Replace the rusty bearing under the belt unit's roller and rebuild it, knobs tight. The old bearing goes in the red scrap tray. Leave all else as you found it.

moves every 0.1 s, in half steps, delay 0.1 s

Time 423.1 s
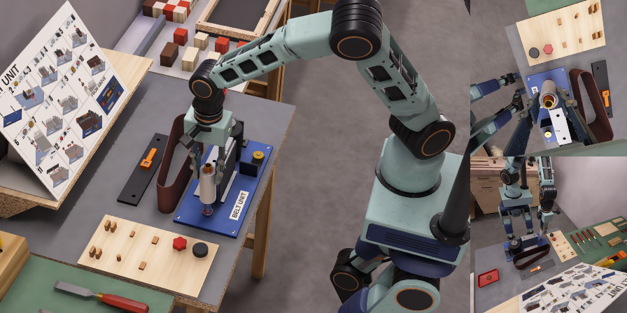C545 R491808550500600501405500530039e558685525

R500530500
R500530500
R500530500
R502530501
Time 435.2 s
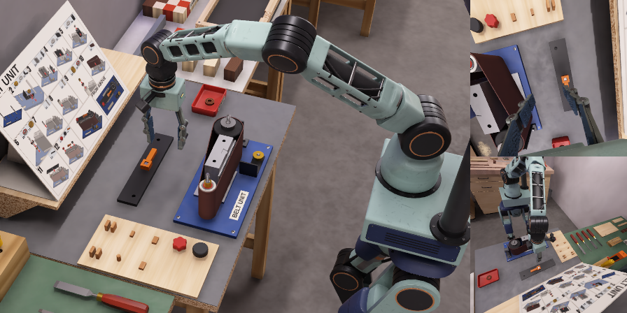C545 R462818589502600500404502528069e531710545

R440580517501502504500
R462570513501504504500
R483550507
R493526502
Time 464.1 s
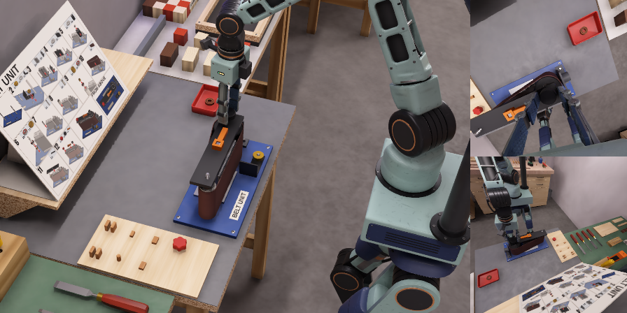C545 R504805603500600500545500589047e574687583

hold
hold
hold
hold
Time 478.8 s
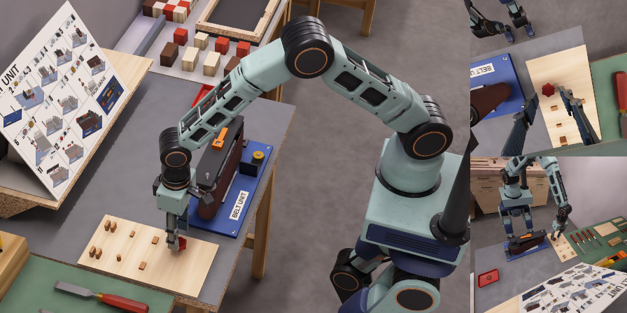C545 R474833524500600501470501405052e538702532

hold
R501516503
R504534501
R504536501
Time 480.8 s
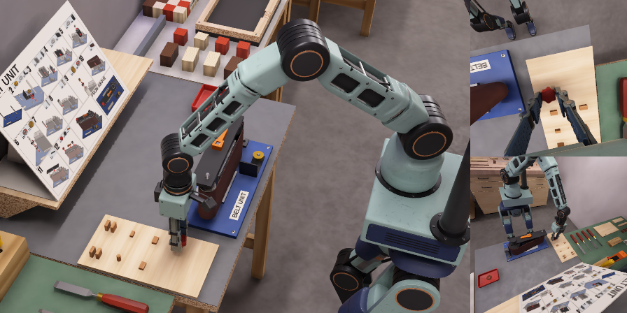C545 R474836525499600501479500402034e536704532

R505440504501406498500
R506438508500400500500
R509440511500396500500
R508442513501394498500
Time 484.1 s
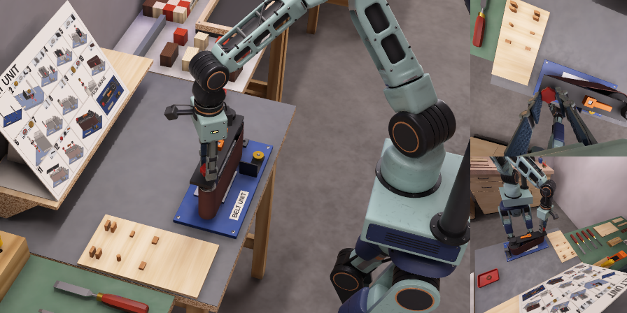C545 R492803551501600500471500596034e562694584

R499508502e497508510
hold
hold
hold
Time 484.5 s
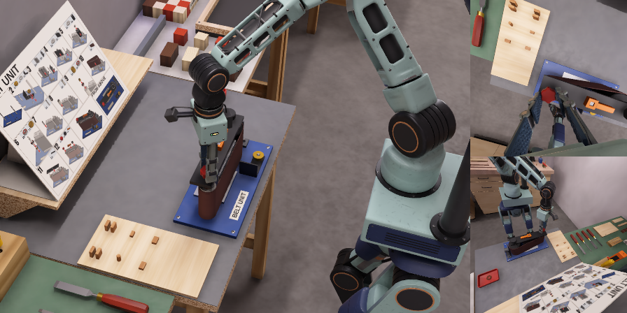C545 R492804551501600500471501596034e562696586

R499502502502548501500
R499502502502596501500
R499502502502616501500
R499502504502620501500
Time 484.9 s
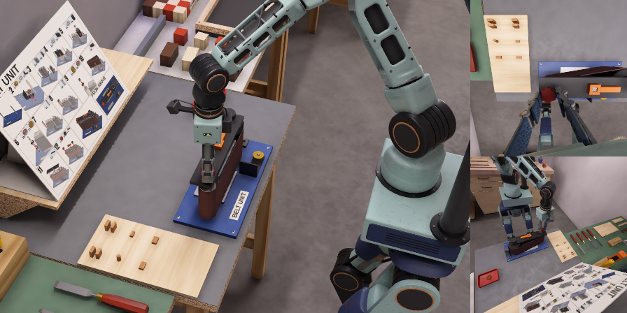C545 R493804550501600499515501599034e562693583

R499502504502620501500
R499502504502618501500
R499502504502618501500
R499502504502618501500
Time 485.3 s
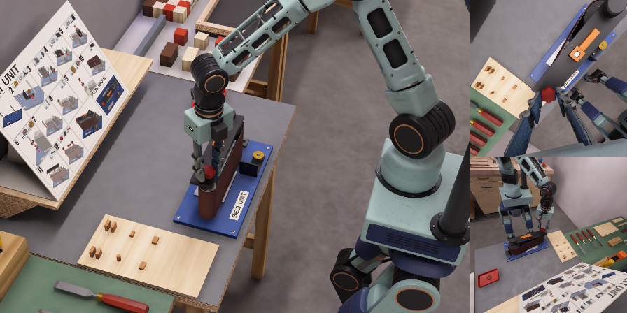C545 R492804549500600499586501552034e562688573

R501502504501618498500
R501502504501620498500
R501502504503618499500
R503502505503618499500
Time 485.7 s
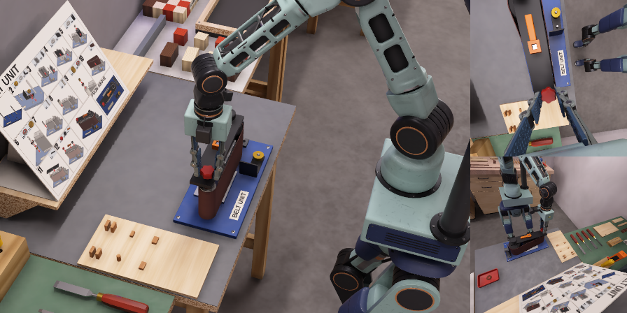C545 R491804549499600499594500467034e562684565

R503502505501618498500
R503502505501620498500
R503502503501618498500e499496477
R503502503501618498500
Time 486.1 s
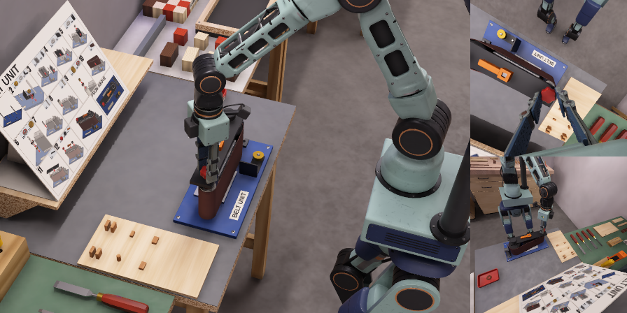C545 R490804549499600500536500407034e562683558

R503502503501618498500
R504502501501618498500
R504502501500620500500
R504502501500618500500
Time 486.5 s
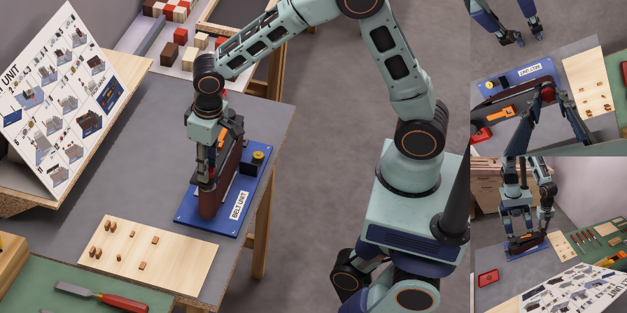C545 R490804550499600501451500413034e562682552

R504502499500618500500
R503502499500618500500
R503502499498618499500
R501502498500618500500
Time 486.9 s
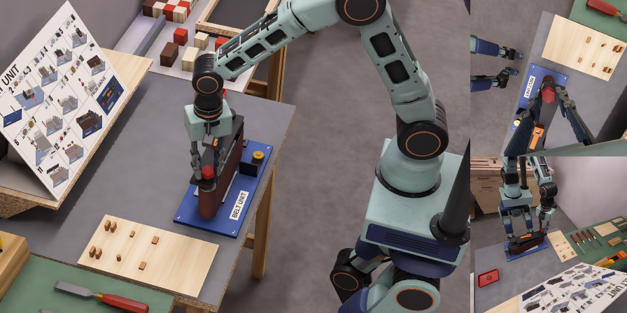C545 R491804551500600501402500481034e561682546

R501502498500618500500
R501502498500618500500
R501502498500616500500
R500502500500616500500
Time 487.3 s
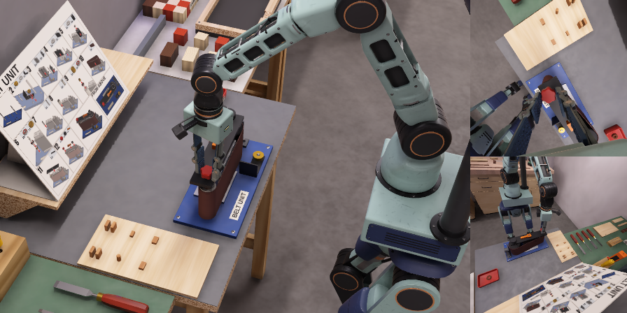C545 R492804551501600500423500563034e561682541

R498502499500618500500e498502480
R498502499500614500500
R497502501500588500500
R497502501502564501500e494506465
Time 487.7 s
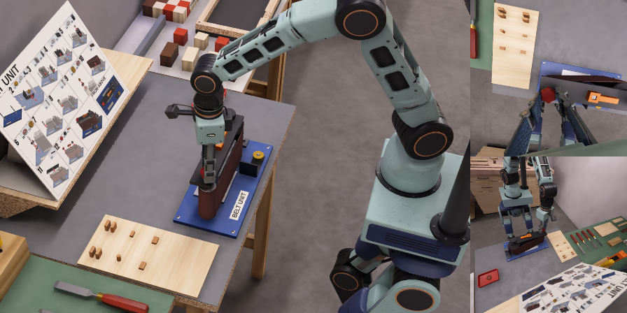C545 R492805550501600500495500600034e561682536

R499504502500552500500e488514431
R499504502500550500500e483528402
R499504502502542501515e482534404
R497502501502522501513
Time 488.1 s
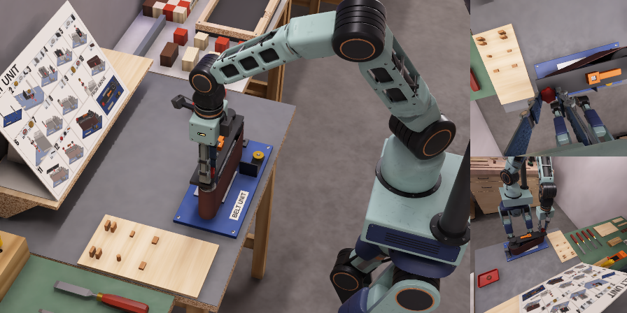C545 R493805550501600499534501594034e559685523

hold
R499500502
R502500501500482500500e497506489
R500500500500438500500
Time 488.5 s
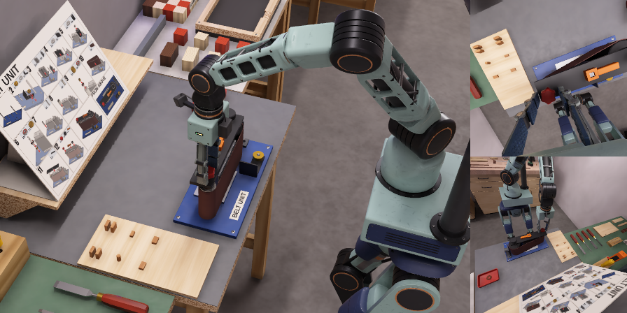C545 R492805550500600500538500593047e558688517

R500500500500400500500e502492520
R499500502500384500500
R500500500500382500500e507484544
R498498499500382500500
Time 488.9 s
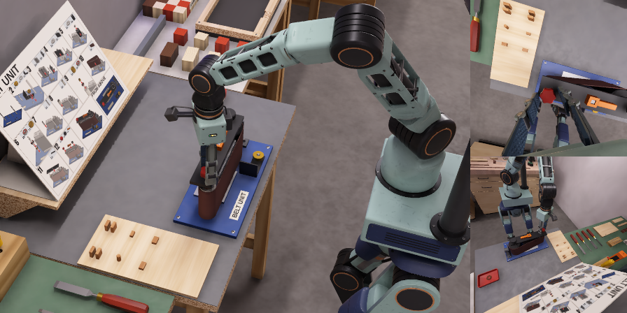C545 R492805551501600500467500594047e558687519

R499498502500384500500
R500500500500384500500
R501500498500384500500
R500500500500384500500
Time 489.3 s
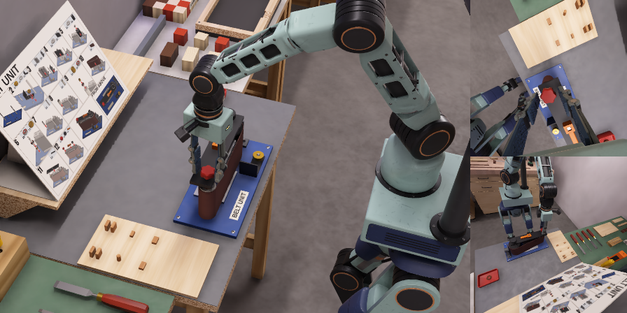C545 R491805551500600501406500535047e559684528

R500500500500382500500
R500498500498384499500
R500500500498386499500
R500500500500384500500
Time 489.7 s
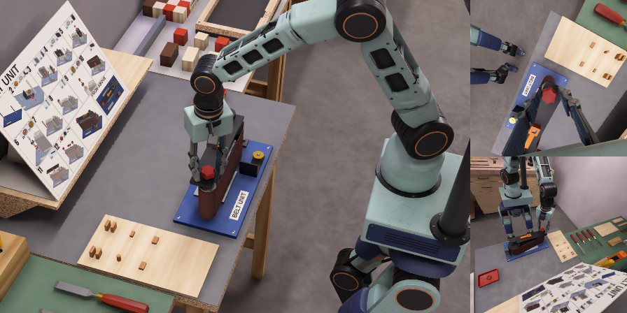C545 R491805551500600501413500451047e560682535

R500500500500384500500
R500500500500384500500
R499500502500384500500
R500500500500384500500
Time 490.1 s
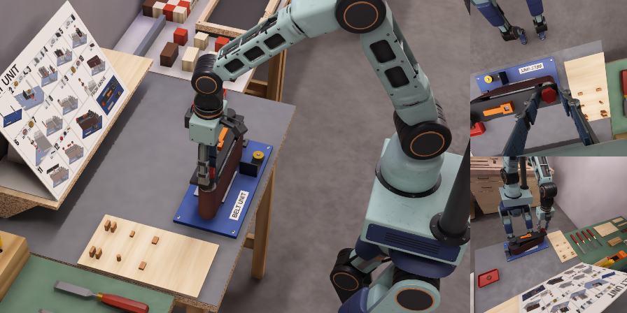C545 R491805550499600500481500402047e561682541

R502500501500382500500
R502500501500384500500
R500500500500384500500
R500500500501384498500
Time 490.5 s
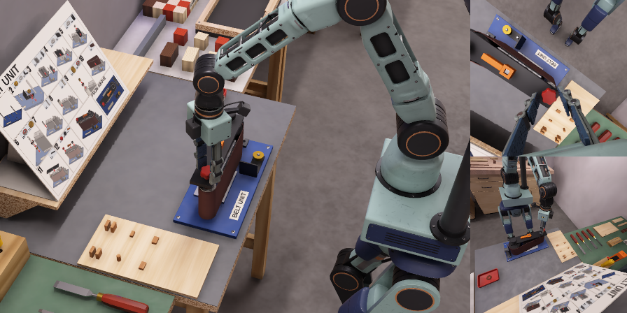C545 R491805550499600500564501423047e562681546

R500500500501384498500
R500500500500384500500
R500500500500384500500
R500500500500384500500e502502520
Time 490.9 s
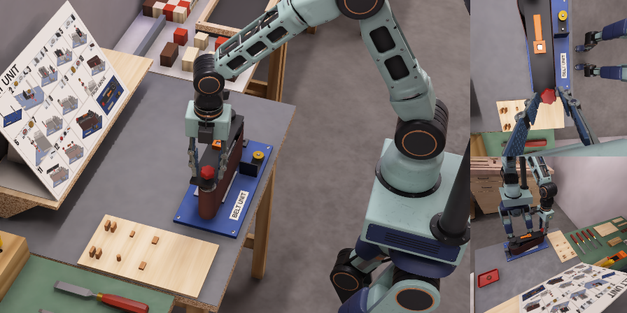C545 R492805550500600500600500499047e562682552

R498500499500384500500
R500500500498384499500
R500500500498384499500
R500500500500384500500
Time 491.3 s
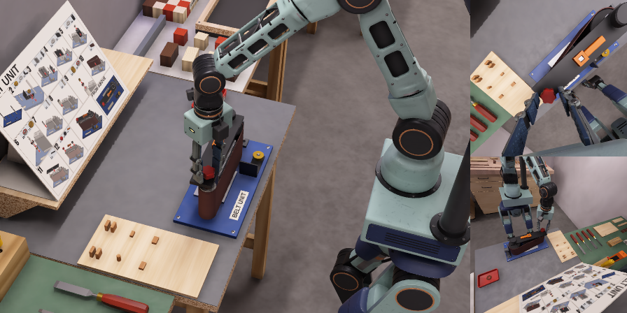C545 R492805550500600500565500576047e562683557

R501500498500392500500
R500500500500416500500
R500500500500436500500e500510532
R502502501500442500500e501522563
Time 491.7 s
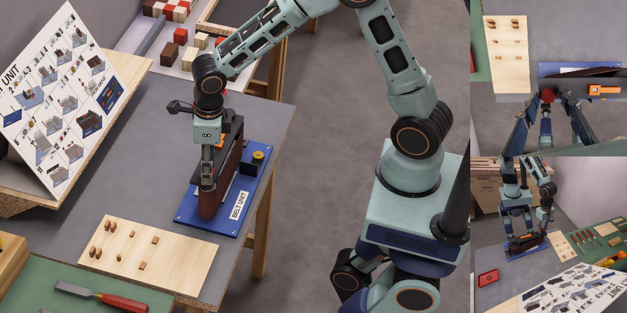C545 R492805551501600500499500600047e562684563

R502502501500450500475e499536588
R499500502500474500500
hold
R499498497
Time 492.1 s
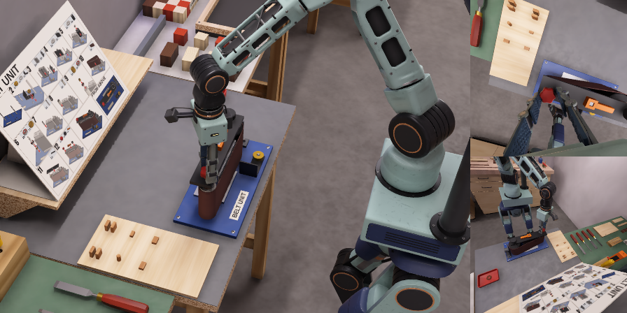C545 R492805551501600501471500596035e562689576

hold
hold
hold
hold
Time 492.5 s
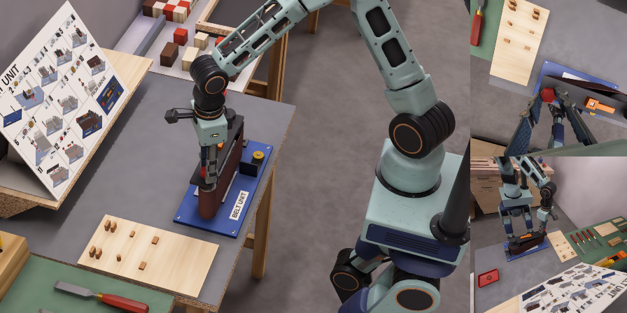C545 R492805551501600501471500596034e562689576

R497500501499548502500e501504509
R497500501499596502500
R497500501499618502500
R497500501500618500500
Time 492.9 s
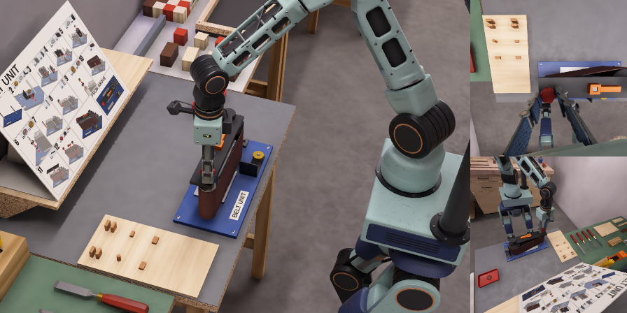C545 R493805550501600500515500599034e562689575

R497500503500618500500
R497500503499618502500
R497500503501620503500
R498500506502618501500
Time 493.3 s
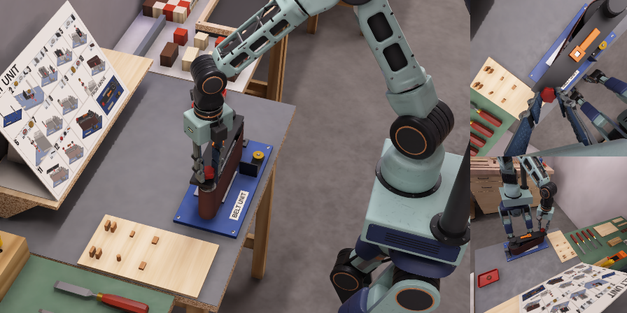C545 R492805549501600499586500551034e562686567

R498498506502618501500
R498498506502618501500
R501498504502620501500
R501500504502618501500
